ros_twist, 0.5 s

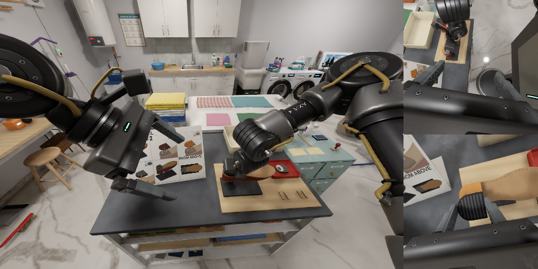R 498 -152 202, 50 1 -87, 1 -100 0, 59. L 314 42 465, 11 -65 -75, -98 6 -20, 110. Base. Camera 137 -3 664, 80 -4 -60, -5 -100 0

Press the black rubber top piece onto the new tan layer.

right_twist: {linear: {x: 0.040, y: 0.000, z: -0.010}, angular: {x: 0.00, y: 0.00, z: 0.01}}
right_gripper: {position: 0.049}
left_twist: {linear: {x: 0.000, y: 0.000, z: 0.000}, angular: {x: 0.00, y: 0.00, z: 0.00}}
left_gripper: {position: 0.110}
cmd_vel: {linear: {x: 0.000, y: 0.000}, angular: {z: 0.000}}
